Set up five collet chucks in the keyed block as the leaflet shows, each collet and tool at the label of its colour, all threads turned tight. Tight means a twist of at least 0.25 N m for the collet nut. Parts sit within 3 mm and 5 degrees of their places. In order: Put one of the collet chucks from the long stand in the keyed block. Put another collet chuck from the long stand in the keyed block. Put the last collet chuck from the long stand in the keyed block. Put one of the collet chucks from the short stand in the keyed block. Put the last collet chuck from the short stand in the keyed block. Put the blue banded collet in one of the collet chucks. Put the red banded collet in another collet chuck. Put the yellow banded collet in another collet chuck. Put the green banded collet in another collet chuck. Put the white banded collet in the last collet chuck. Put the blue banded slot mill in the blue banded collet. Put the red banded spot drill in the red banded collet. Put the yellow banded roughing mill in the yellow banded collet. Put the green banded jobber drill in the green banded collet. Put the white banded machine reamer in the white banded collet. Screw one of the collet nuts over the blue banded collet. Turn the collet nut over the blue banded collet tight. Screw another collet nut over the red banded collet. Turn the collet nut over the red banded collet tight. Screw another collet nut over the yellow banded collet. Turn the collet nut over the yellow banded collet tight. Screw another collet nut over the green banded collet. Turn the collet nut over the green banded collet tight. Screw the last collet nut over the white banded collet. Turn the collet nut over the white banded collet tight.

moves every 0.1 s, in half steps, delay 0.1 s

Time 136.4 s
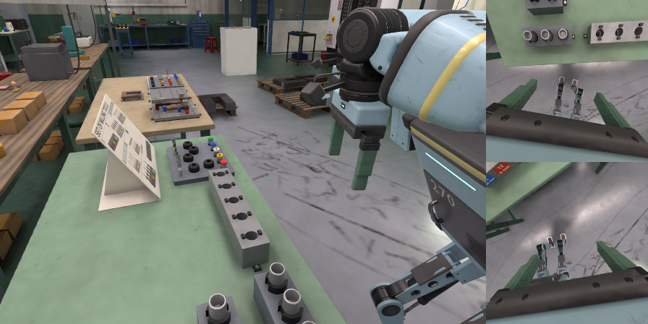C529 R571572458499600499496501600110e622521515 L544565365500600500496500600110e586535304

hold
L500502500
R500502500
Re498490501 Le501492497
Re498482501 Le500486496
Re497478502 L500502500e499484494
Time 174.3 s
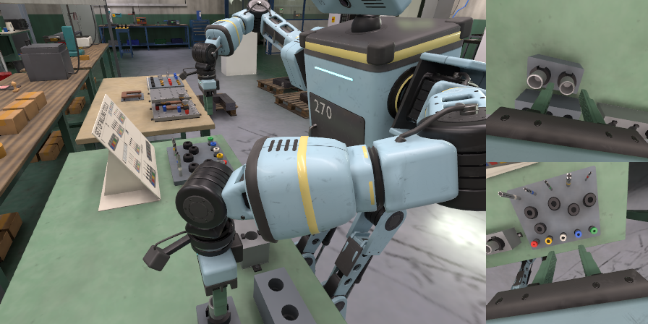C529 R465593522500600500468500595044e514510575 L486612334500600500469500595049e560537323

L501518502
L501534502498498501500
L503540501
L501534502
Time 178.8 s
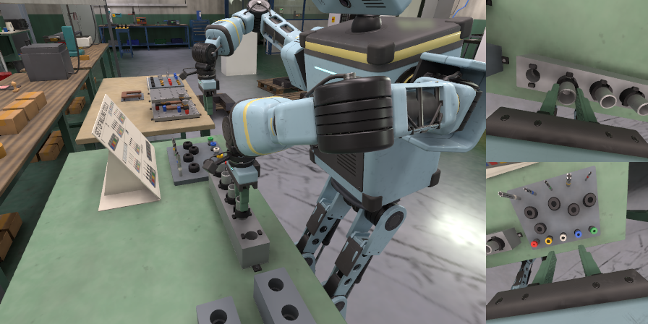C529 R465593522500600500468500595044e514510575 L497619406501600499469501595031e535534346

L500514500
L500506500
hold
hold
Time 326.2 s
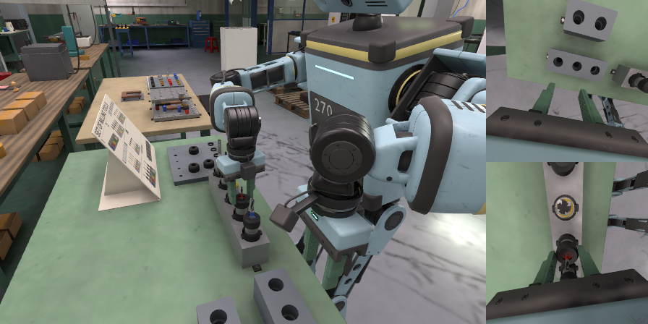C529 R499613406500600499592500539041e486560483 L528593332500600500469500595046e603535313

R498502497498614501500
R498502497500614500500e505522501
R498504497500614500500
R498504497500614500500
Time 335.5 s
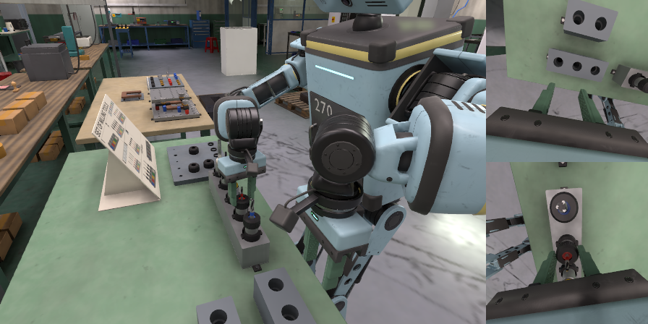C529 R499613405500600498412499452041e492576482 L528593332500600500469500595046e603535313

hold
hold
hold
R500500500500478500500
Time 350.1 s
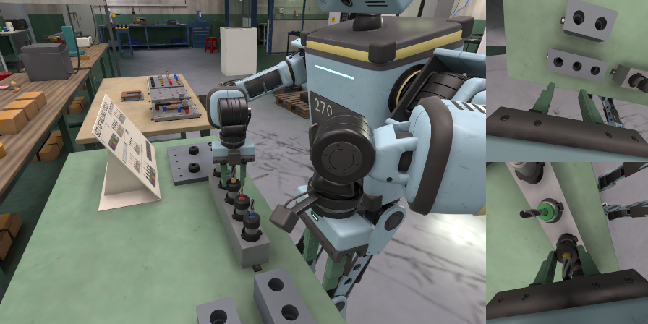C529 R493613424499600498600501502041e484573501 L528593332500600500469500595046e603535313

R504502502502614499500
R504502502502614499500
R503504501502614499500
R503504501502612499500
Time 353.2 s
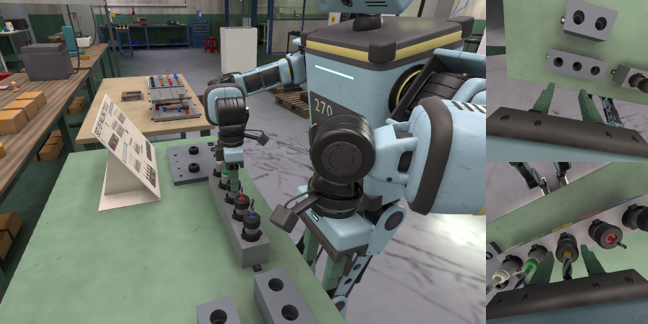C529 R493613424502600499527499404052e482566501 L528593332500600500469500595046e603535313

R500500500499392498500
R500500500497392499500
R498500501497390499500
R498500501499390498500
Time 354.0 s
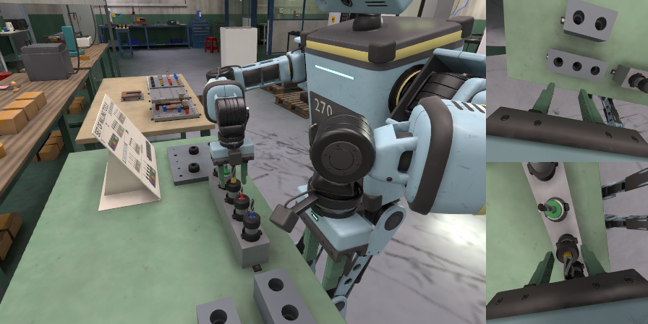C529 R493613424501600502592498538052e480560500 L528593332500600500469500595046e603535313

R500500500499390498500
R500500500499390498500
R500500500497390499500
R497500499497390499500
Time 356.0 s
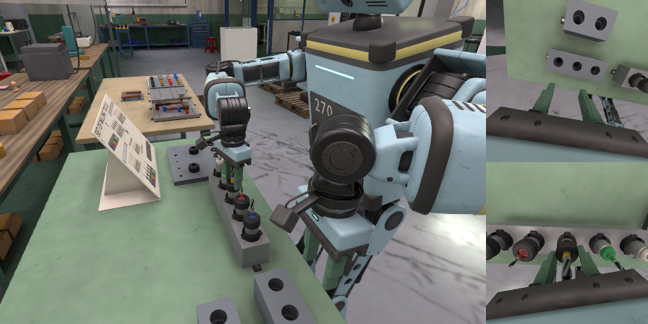C529 R493613424500600499453501588041e480556501 L528593332500600500469500595046e603535313

R498502501500612500500
R500502500500614500500
R500502500500614500500
R498502501500614500500
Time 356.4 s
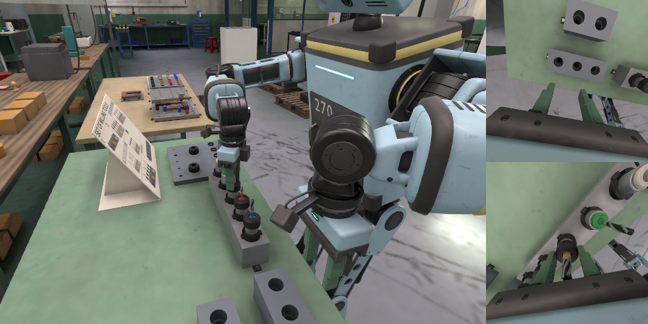C529 R493613424500600499537501593041e480558502 L528593332500600500469500595046e603535313

R498502501500614500500e501506502
R498502501500614500500
R498502501500612500500
R498502501500612500500
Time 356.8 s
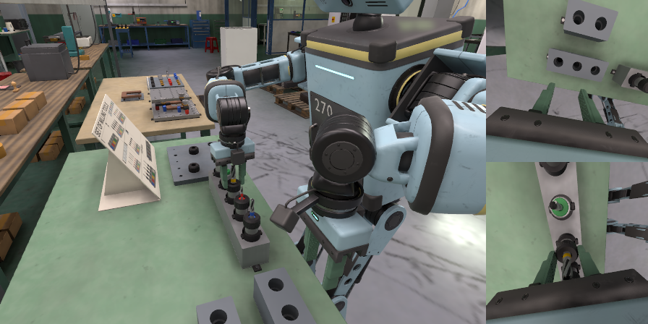C529 R493613424500600499591501541041e480560502 L528593332500600500469500595046e603535313

R498502501502614499500
R498504501502614499500
R500504500500614500500
R500504500500614500500
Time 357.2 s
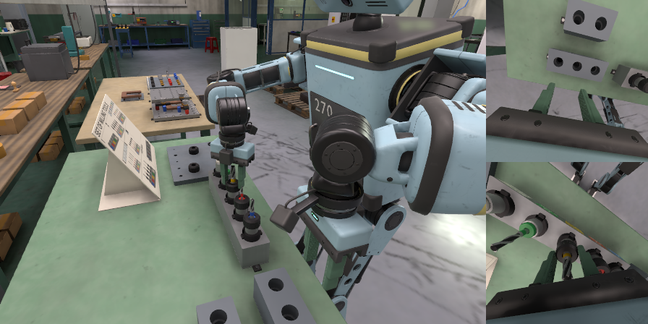C529 R493613424500600499585499448041e481564502 L528593332500600500469500595046e603535313

R498504501502614499500
R498504501502614499500
R498504501502612499500
R500504500500612500500
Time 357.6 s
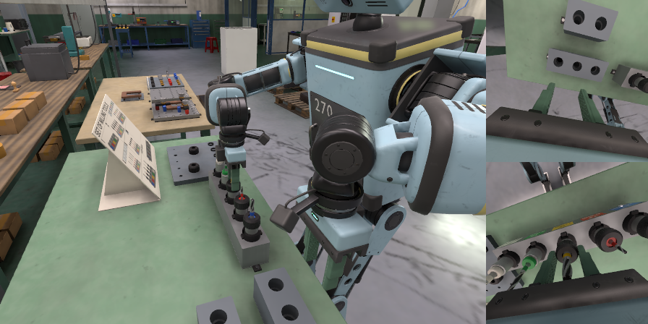C529 R493613424500600499515499401041e482568501 L528593332500600500469500595046e603535313

R500504500502614499500
R500504500502614499500
R501504502502614499500
R501504502502596499500
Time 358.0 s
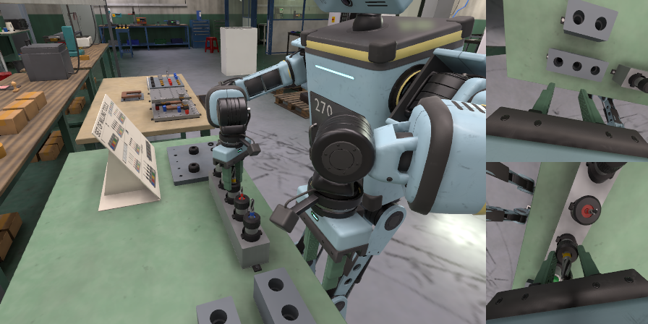C529 R493613424500600498443499418041e484572501 L528593332500600500469500595046e603535313

R500504500502550499500
hold
hold
R500500500500500500500
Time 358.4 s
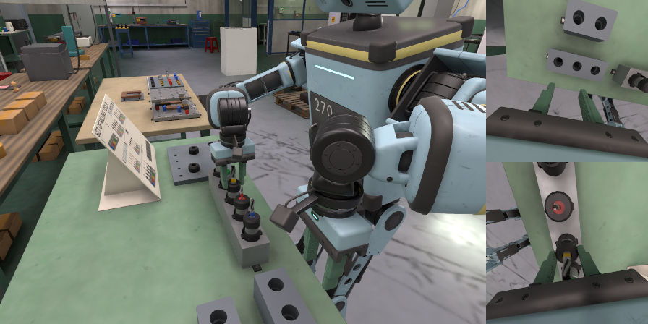C529 R493613424499600498408499460041e485575500 L528593332500600500469500595046e603535313

hold
hold
hold
R500500500500500500511
hold
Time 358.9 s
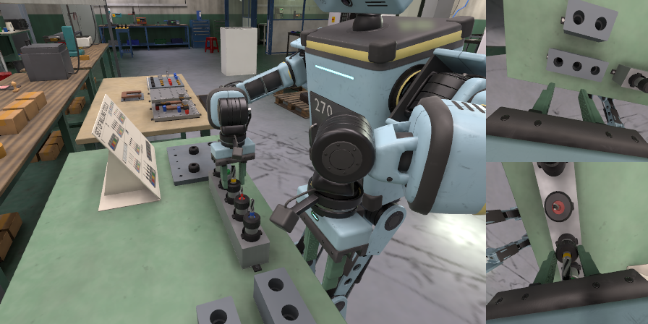C529 R493613424499600498408499461041e485575501 L528593332500600500469500595046e603535313

hold
hold
R500500500500498500500
R500502500501470497500
R502502499501428497500
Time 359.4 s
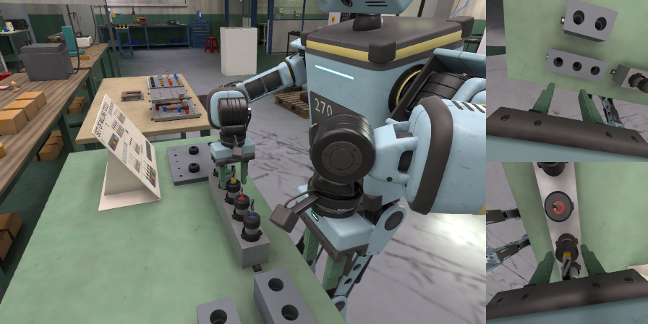C529 R493613424499600498408499460052e485575501 L528593332500600500469500595046e603535313

R503502501499402498500
R501500502499394498500
R500500500499392498500
R500500500499392498500
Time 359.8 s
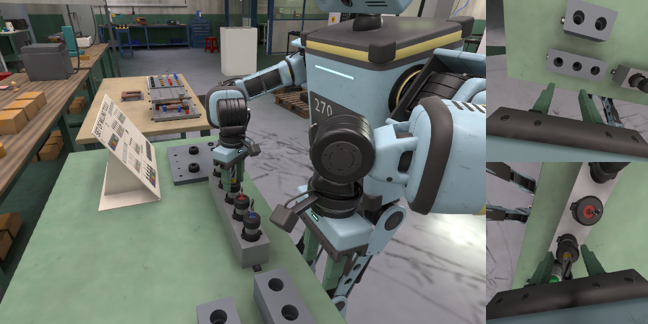C529 R493613424501600499452500412052e483571501 L528593332500600500469500595046e603535313

R500500500497394499500
R500500500497394499500
R500498500499392498500
R500500500499392498500
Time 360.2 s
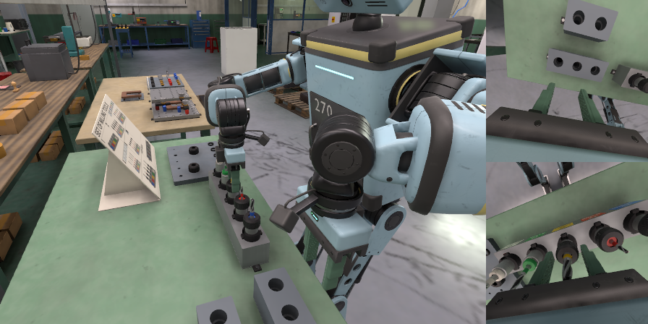C529 R493613424501600499522499403052e482567501 L528593332500600500469500595046e603535313

R500500500499394498500
R498500501499394498500
R500500500499392498500
R500500500499392498500
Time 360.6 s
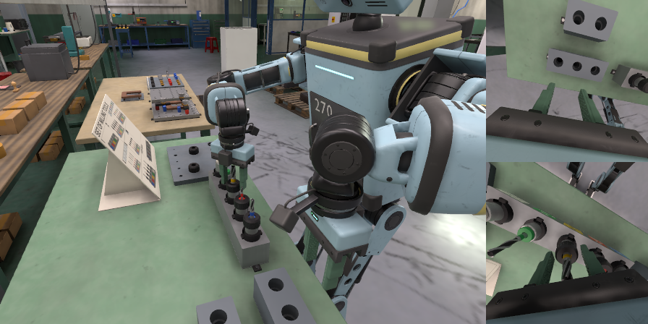C529 R493613424502600501591499459052e481564501 L528593332500600500469500595046e603535313

R500500500499394498500
R500498500497394499500
R500500500497392499500
R498500501499392498500
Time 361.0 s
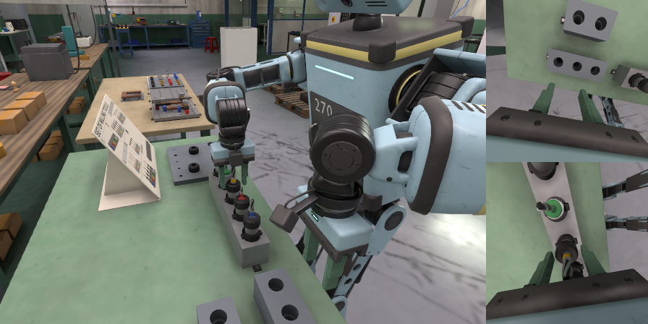C529 R493613424501600501592499539052e481560500 L528593332500600500469500595046e603535313

R497500499499394498500
R500500500499394498500
R500500500499392498500
R500498500499392498500
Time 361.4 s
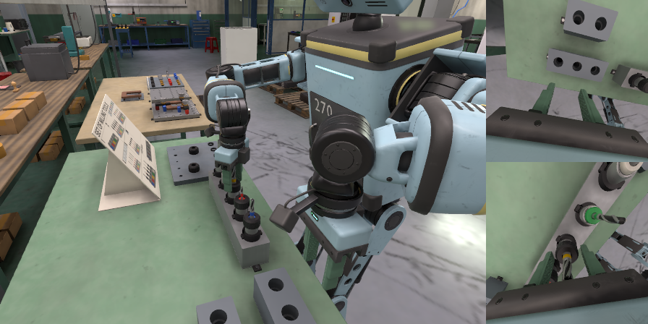C529 R493613424500600501534499594052e480558500 L528593332500600500469500595046e603535313

R500500500499394498500
R500500500499394498500
R500500500499392498500
R499500498497392499500
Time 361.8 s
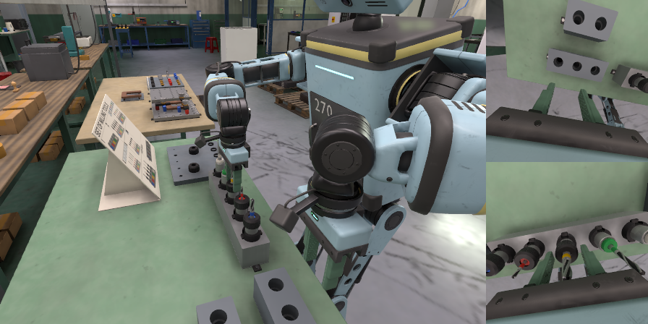C529 R493613424499600501463499593052e480556501 L528593332500600500469500595046e603535313

R500500500497394499500
R500500500500394500460
R500500500500422500460
R500500500500466500460
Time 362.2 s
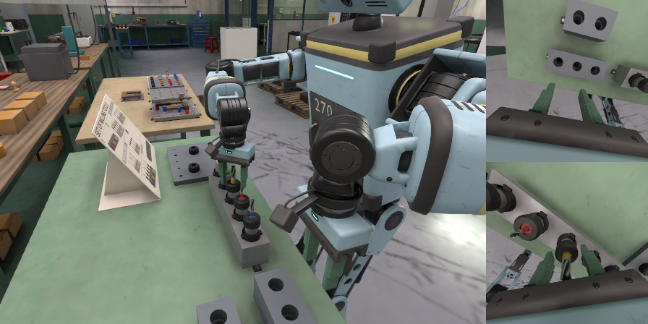C529 R493613424499600499404499526052e479554501 L528593332500600500469500595046e603535313

R500500500500492500460
hold
R500500500500530500500
R500502500499578498500
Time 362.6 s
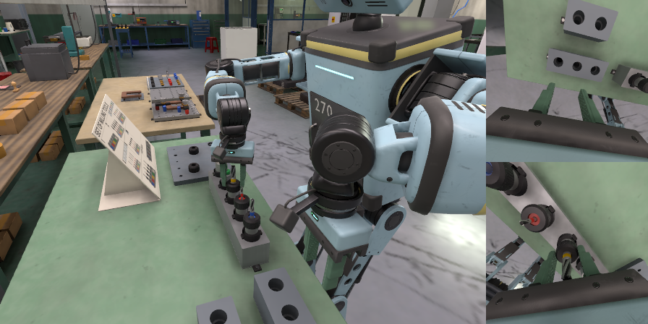C529 R493613424499600499401499511041e479554501 L528593332500600500469500595046e603535313

R500502500499606498500
R500502500499612498500
R500502500499612498500
R500502500499614498500
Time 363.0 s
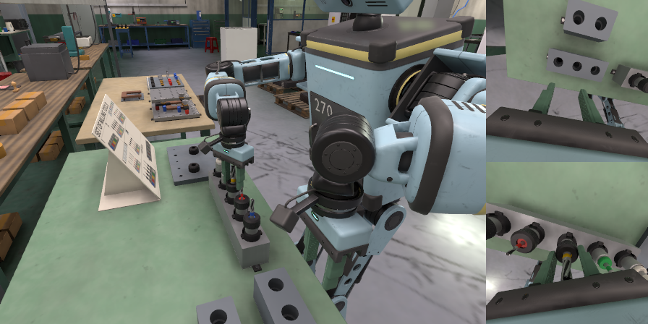C529 R493613424499600499432500573041e480555501 L528593332500600500469500595046e603535313

R500502500499614498500
R500502500500614500500
R500502500500614500500
R500502500500614500500
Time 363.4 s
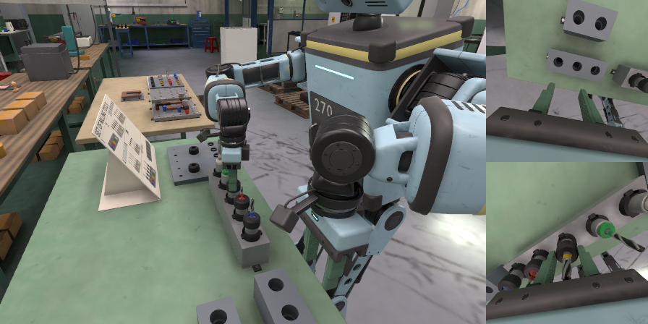C529 R493613424500600499501501600041e480558501 L528593332500600500469500595046e603535313

R500502500500614500500
R500502500500614500500
R500502500500612500500
R500504500502612499500
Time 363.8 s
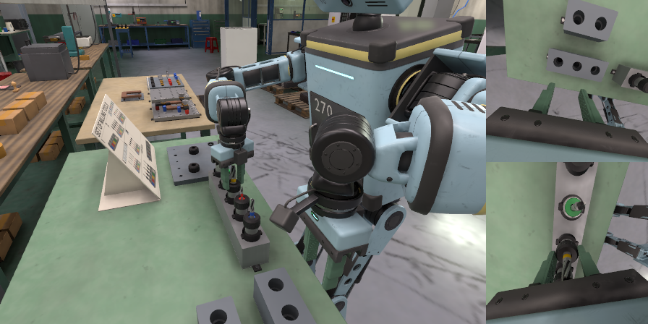C529 R493613424500600499584501554041e480561502 L528593332500600500469500595046e603535313

R500504500502614499500
R500504500500614500500
R500504500500614500500
R500504500502614499500
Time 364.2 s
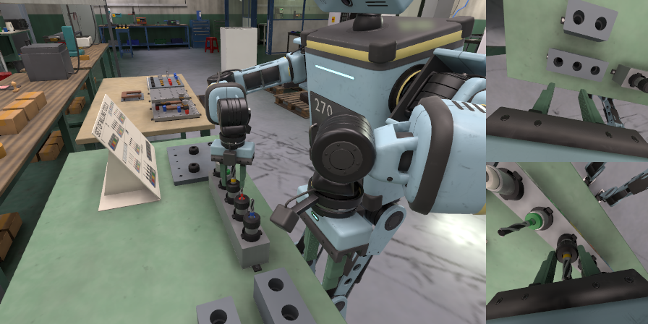C529 R493613424499600499596500471041e481564502 L528593332500600500469500595046e603535313

R500504500502612499500
R500504500500612500500
R500504500500614500500
R500504500500614500500
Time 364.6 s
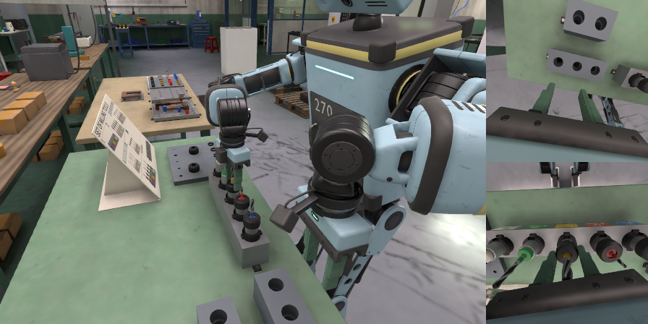C529 R493613424500600499540499408041e482568501 L528593332500600500469500595046e603535313

R500504500502614499500
R500504500502614499500
R502504499502614499500
R503504501502612499500
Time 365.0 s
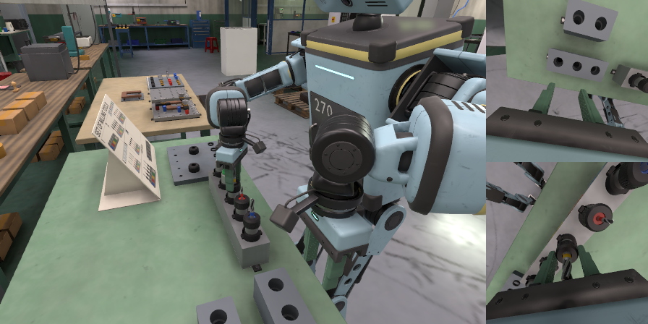C529 R493613424500600498465499406041e484573501 L528593332500600500469500595046e603535313

R501504502502582499500
R501504502502536499500
hold
hold
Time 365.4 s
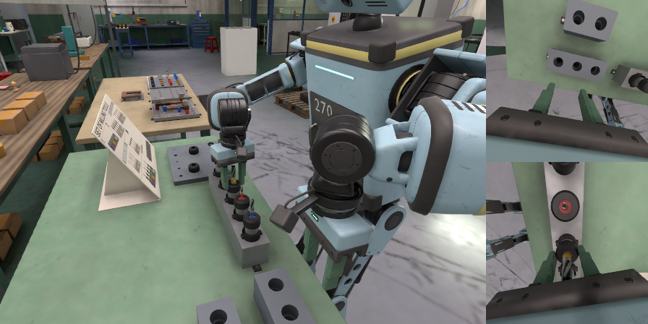C529 R493613424500600498414499450041e486577500 L528593332500600500469500595046e603535313

R500500500500500500500
hold
hold
hold
R500500500500500500510
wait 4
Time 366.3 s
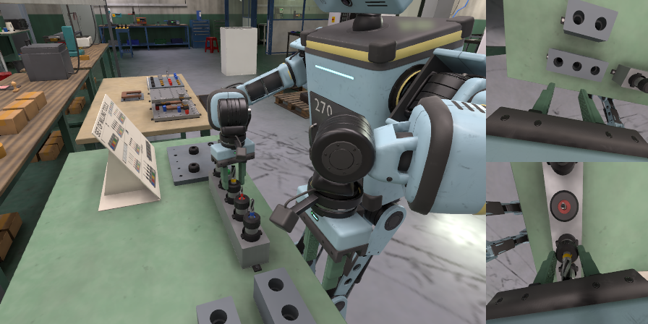C529 R493613424500600498413499451047e486577500 L528593332500600500469500595046e603535313

hold
R500500500500494500500
R500500500502458499500e490478503
R501502502501418497500e482458506
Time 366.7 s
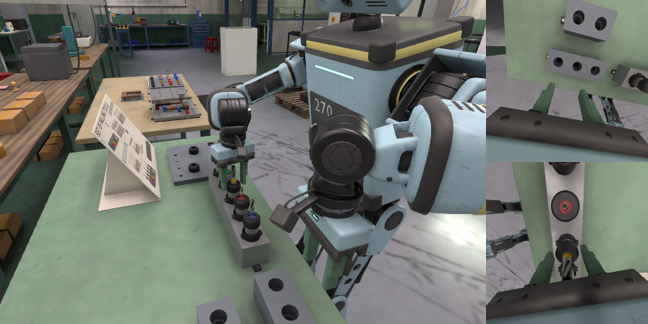C529 R493613424500600498414499450051e486577500 L528593332500600500469500595046e603535313

R500500500499400498500
R500500500497396499500
R500500500499396498500
R500500500499396498500
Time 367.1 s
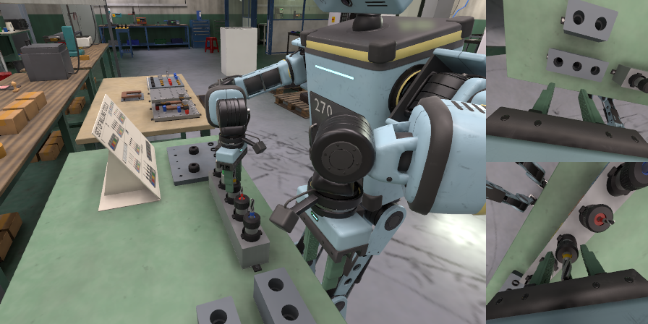C529 R493614424501600499476499403051e483570501 L528593332500600500469500595046e603535313

R500500500499394498500
R500500500499394498500
R500500500499396498500
R500498500497396499500
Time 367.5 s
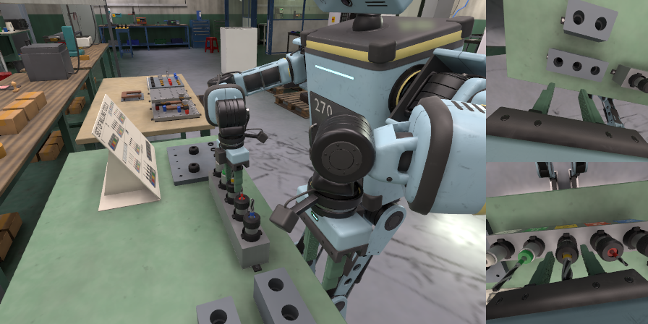C529 R493614424502600500554499416051e482566501 L528593332500600500469500595046e603535313

R501500502499396498500
R498500501499396498500
R499500498499394498500
R500500500499394498500
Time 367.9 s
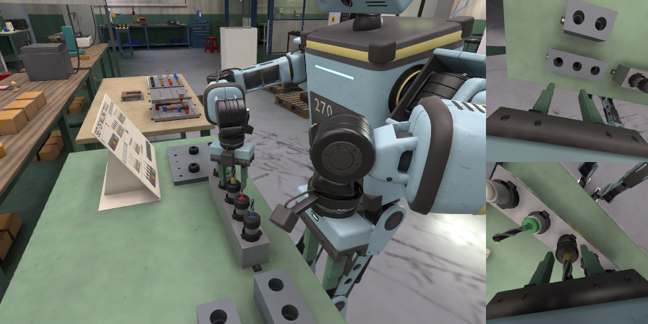C529 R493614424502600501596499470051e481563501 L528593332500600500469500595046e603535313

R500498500499396498500
R498500501499400498460
R500500500499436498460
R500500500499478498460
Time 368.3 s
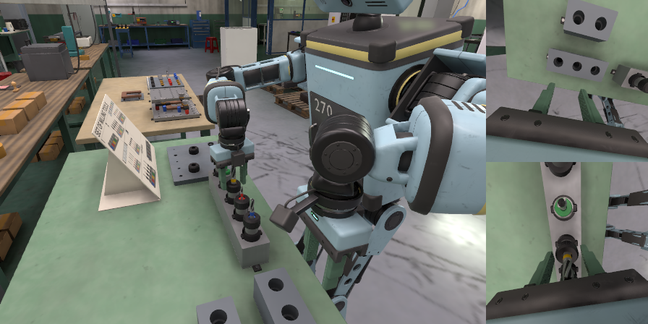C529 R493614424501600502585498553044e480560500 L528593332500600500469500595046e603535313

R500500500500496500490
R500500500500504500490
R500500500498538501490
R500502500495578503500
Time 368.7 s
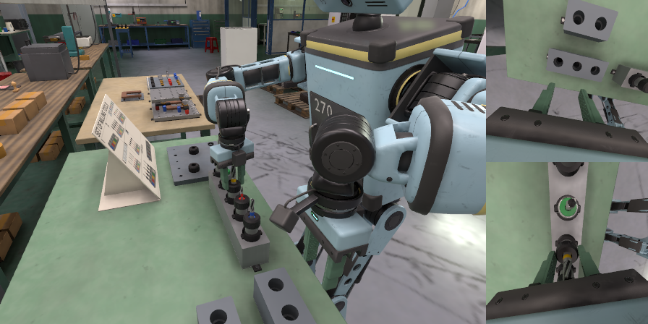C529 R493614424501600502585498552041e480559500 L528593332500600500469500595046e603535313

R499502498495596503500
R499502498499600503500
R499502498501600502500
R499502498501600502500
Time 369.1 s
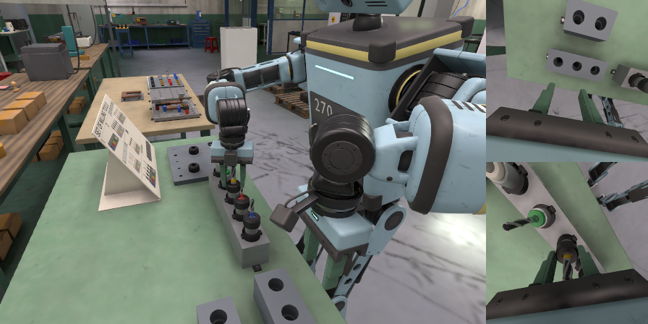C529 R493614424501600499598499482041e481562502 L528593332500600500469500595046e603535313

R500502500501600502500
R500502500501598502500
R500502500503598501500
R498502501503596501500
